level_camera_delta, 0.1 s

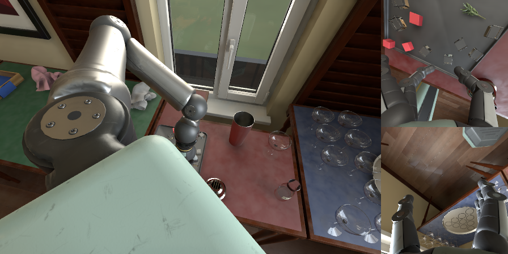R 625 398 -270, 0 100 0, -62 0 79, 126, tips 0 -75 145, 23 74 147, 0 74 147, -23 74 147. L -41 670 308, -12 99 -2, 98 13 14, 39, tips 0 29 145, 23 -102 129, 0 -27 146, -23 -102 129. Base. Head 52 53. Camera 1480, 0 80 60, 100 0 0

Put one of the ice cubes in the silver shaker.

R500500500500500500500 L501507500501493497499t500500500i500500500m500501500r500500500 B500500500
